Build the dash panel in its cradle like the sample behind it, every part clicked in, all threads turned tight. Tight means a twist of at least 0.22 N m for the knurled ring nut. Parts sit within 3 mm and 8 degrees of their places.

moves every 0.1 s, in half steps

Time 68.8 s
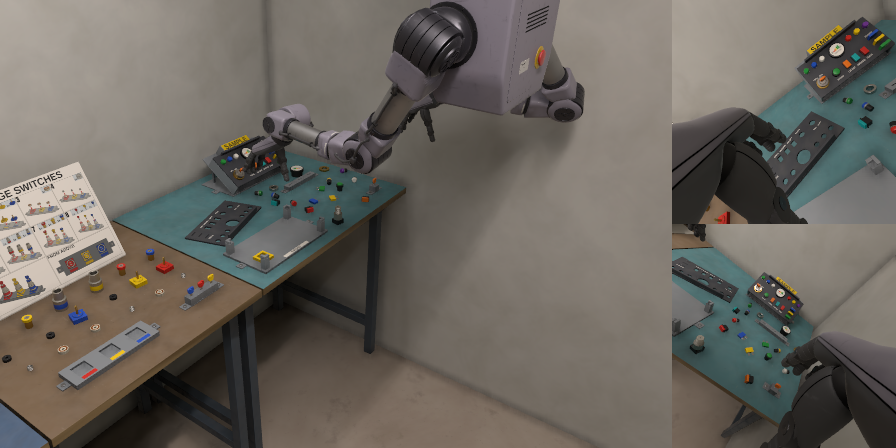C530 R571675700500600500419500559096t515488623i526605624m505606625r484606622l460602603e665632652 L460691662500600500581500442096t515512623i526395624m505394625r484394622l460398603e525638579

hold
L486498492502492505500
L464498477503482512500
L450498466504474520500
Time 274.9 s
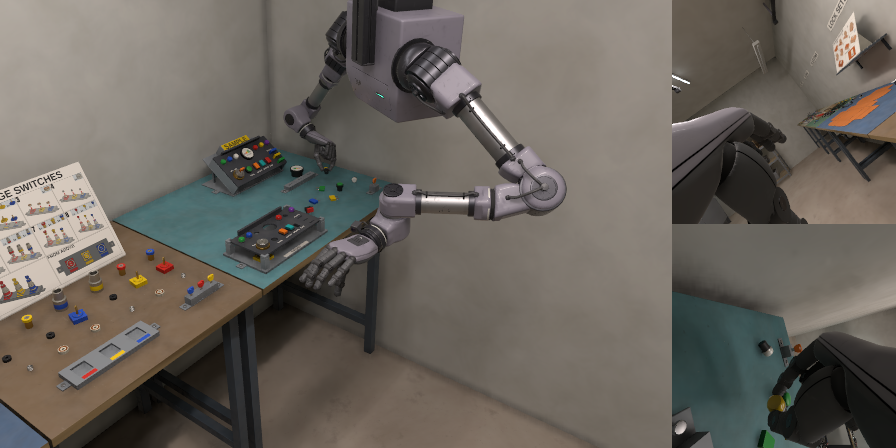C530 R499731763505585447598486488005t514531624i522559625m505544563r488542556l472539551e513632763 L500689514454577455555564553096t515512623i526395624m505394625r484394622l460398603e614644536

R426460521503492508500
R411464501499494513500
R404470478494498517500
R411476459489500519500
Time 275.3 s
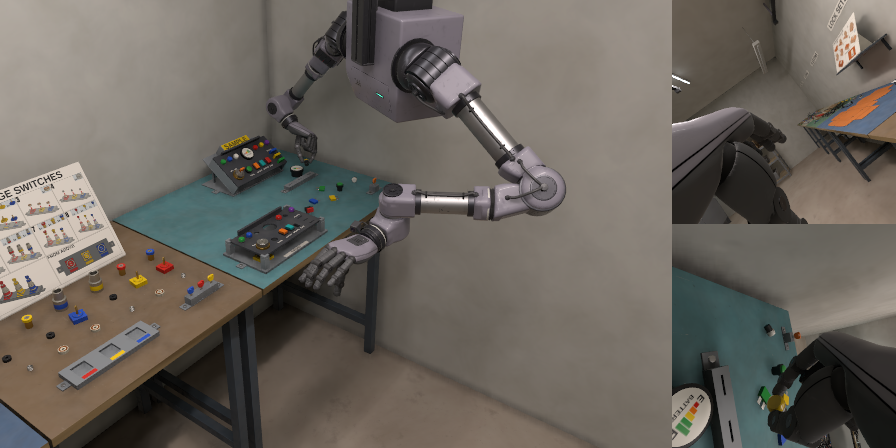C530 R480724762499584446600496492005t514531624i522559625m505544563r488542556l472539551e504626765 L500689514454577455555564553096t515512623i526395624m505394625r484394622l460398603e614644536

R416480444483502519500
R424482430478504519500
R436484418475508517500
R450484413471512515500
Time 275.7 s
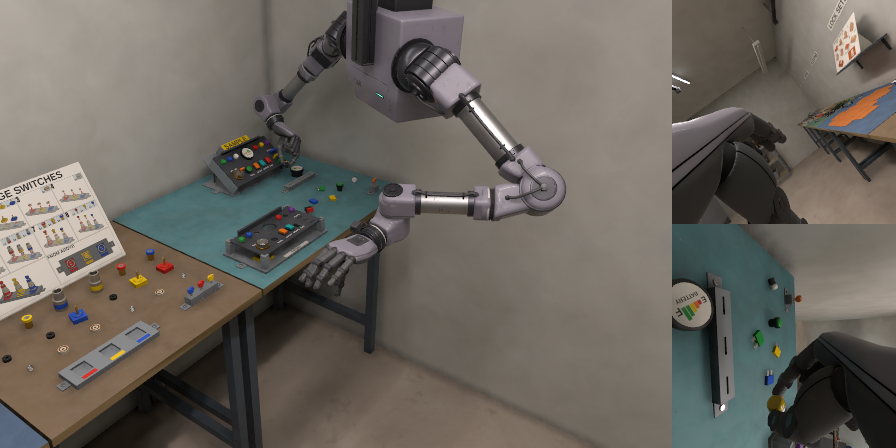C530 R464719745486573433599507488005t514531624i522559625m505544563r488542556l472539551e501626764 L500689514454577455555564553096t515512623i526395624m505394625r484394622l460398603e614644536

R464486411468514512500
R474486413467516509500
R481484421466520507500
R487484432467524505500
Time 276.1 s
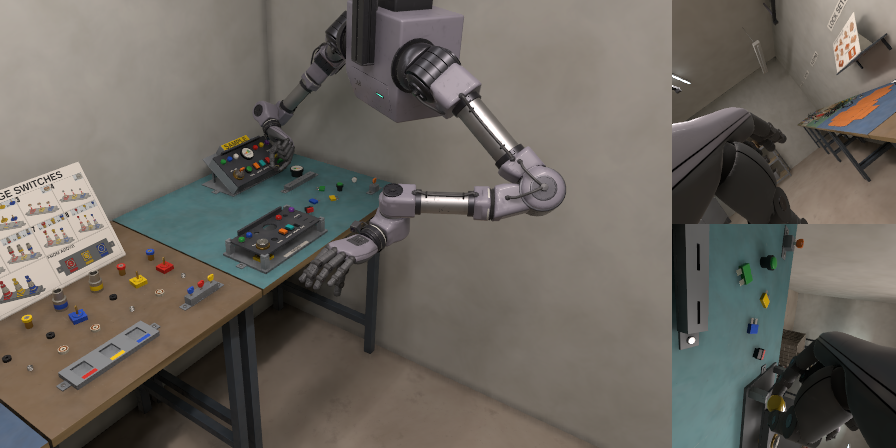C530 R458715727473554420596508473005t514531624i522559625m505544563r488542556l472539551e504632763 L500689514454577455555564553096t515512623i526395624m505394625r484394622l460398603e614644536

R493484444470524504500
R495484454471526500500
R493484466472528498500
R493484477473530496500
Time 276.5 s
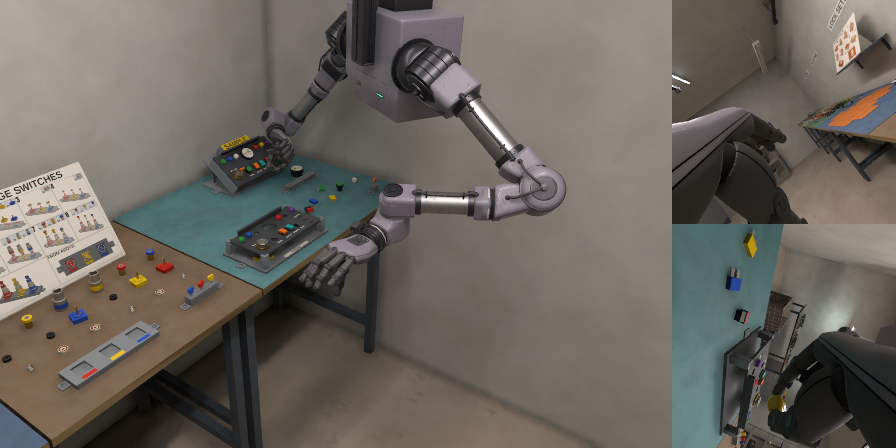C530 R456711718457537418588500453005t514531624i522559625m505544563r488542556l472539551e510636761 L500689514454577455555564553096t515512623i526395624m505394625r484394622l460398603e614644536

R492484483475530497500
R492486490477530496500
R488486497477530496500
R489486504478530494500
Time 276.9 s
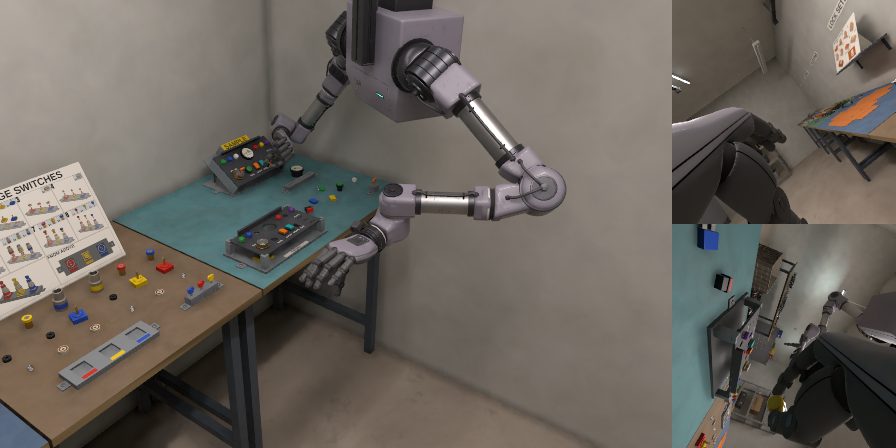C530 R454708716442527423578490438005t514531624i522559625m505544563r488542556l472539551e516639759 L500689514454577455555564553096t515512623i526395624m505394625r484394622l460398603e614644536

R488486508478532494500
R489488510478532494500
R489490515478532494500
R489490519478532494500t504514496m500501500r500501499l500501499
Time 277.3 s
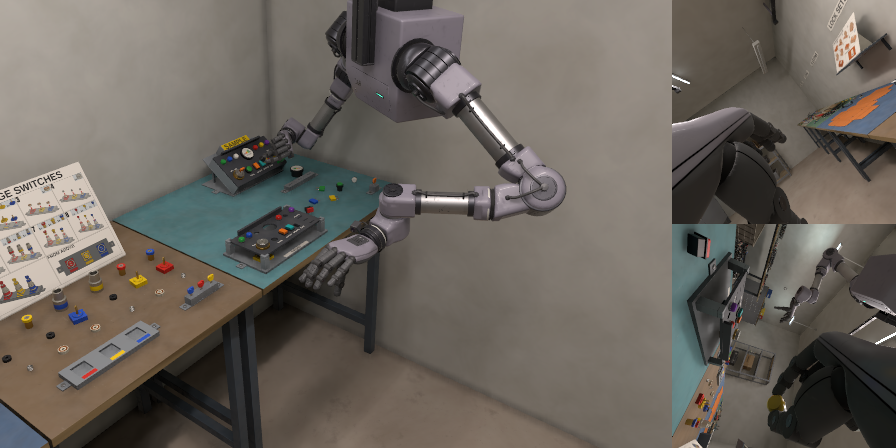C530 R450704719424517437558473423005t514531624i522559625m505544563r488542556l472539551e522641758 L500689514454577455555564553096t515512623i526395624m505394625r484394622l460398603e614644536

R490490522478532494500
R492492523478532494500
R493492525478532494500
R492492527479532497500
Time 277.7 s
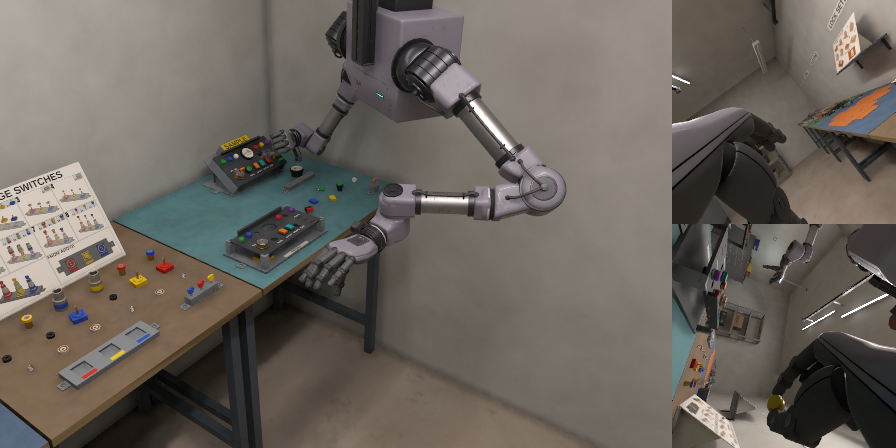C530 R448702725412512454537458417006t515531624i522559625m505545563r488543555l472540550e528643756 L500689514454577455555564553096t515512623i526395624m505394625r484394622l460398603e614644536

R492494527479530497500
R494496528477530496500
R496496529476530495500
R497496531476530495500
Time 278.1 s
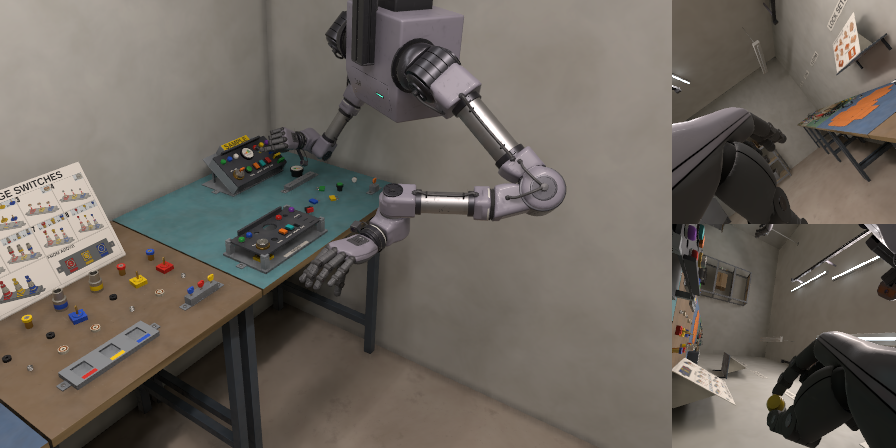C530 R446701733404509473517443420006t515531624i522559625m505545563r488543555l472540550e533645754 L500689514454577455555564553096t515512623i526395624m505394625r484394622l460398603e614644536

R497498531477530496500
R497498530477530496500
R496498527475530497500
R496500527475528497500
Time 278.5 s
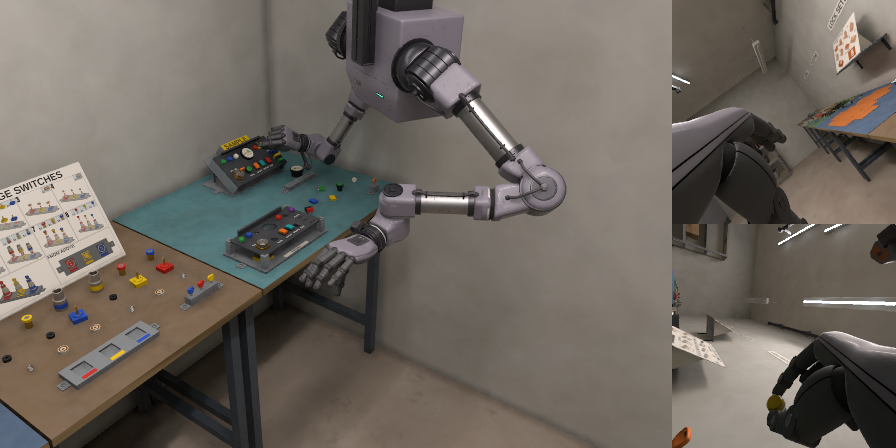C530 R445700740401509493499429430006t515531624i522559625m505545563r488543555l472540550e537646751 L500689514454577455555564553096t515512623i526395624m505394625r484394622l460398603e614644536

R496500527473528496500
R495500524472526498500
R494500522472526498500
R494500517478520499500
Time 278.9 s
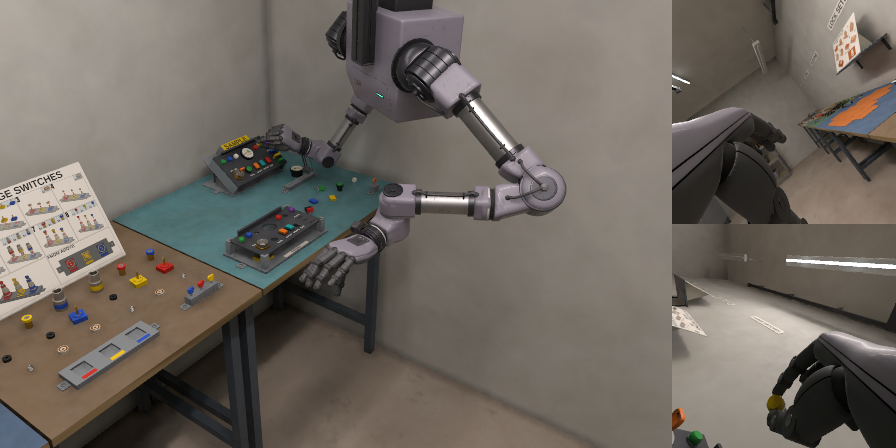C530 R444700746401511510485416448006t515531624i522559625m505545563r488543555l472540550e539648749 L500689514454577455555564553096t515512623i526395624m505394625r484394622l460398603e614644536

R498500508489510499500
hold
hold
hold
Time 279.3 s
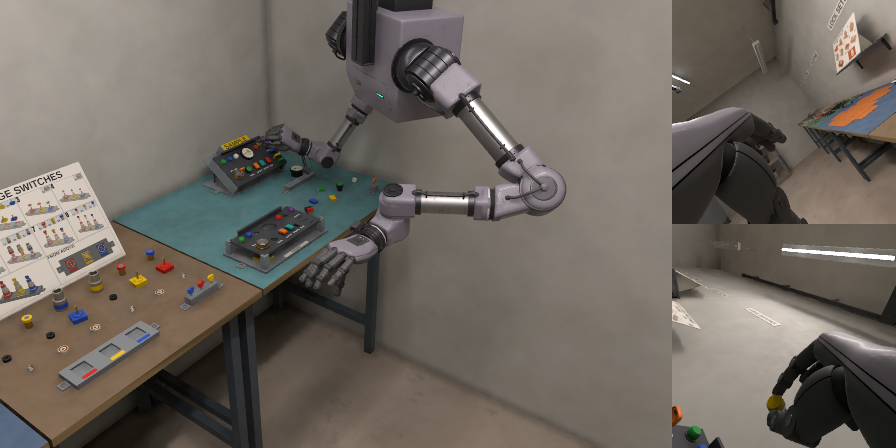C530 R444700746401511512484415451006t515531624i522559625m505545563r488543555l472540550e540649748 L500689514454577455555564553096t515512623i526395624m505394625r484394622l460398603e614644536

R495500506488508501500
R490500513476518500500
R487500514469522501500
R486498511467520500500
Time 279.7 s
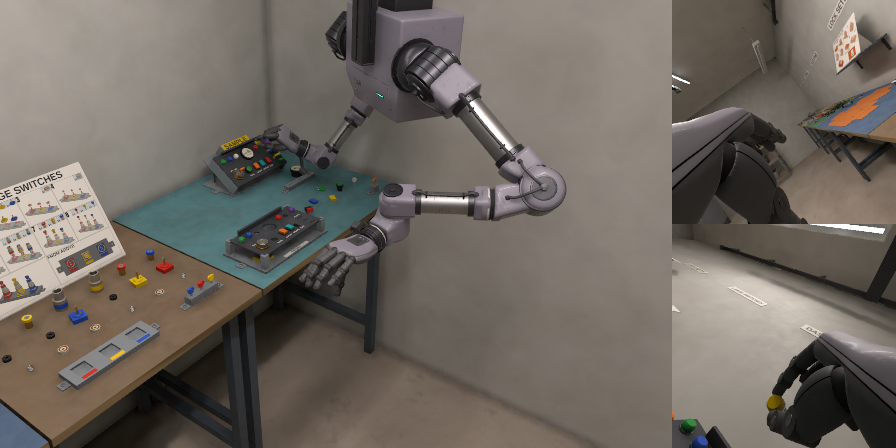C530 R442701749403513521480408466006t515531624i522559625m505545563r488543555l472540550e540650747 L500689514454577455555564553096t515512623i526395624m505394625r484394622l460398603e614644536

R485498509467518500500
R484500506467518500500
R482502501465516499500
R481502498465514499500
